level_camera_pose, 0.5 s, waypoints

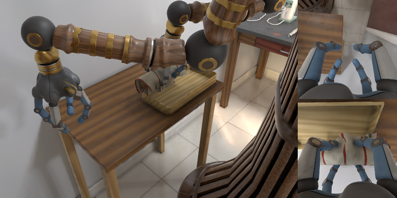R 38 560 916, -19 96 20, -98 -20 -1, 82, tips 0 -51 179, 50 -5 178, -4 51 178, -53 5 178. L -274 514 581, 0 100 0, 6 0 -100, 60, tips 0 40 179, 39 0 179, 0 -40 179, -40 0 179. Base. Camera 679, -2 61 79, 100 4 0
R509640479481596520402480499082t500500500i500500500m500500500r500500500 L432629395500600500506500400060t500500500i500500500m500500500r500500500 B500500500

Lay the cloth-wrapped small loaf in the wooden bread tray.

R528640489474592528404473497068t500508498i489505498m504488498r513495497
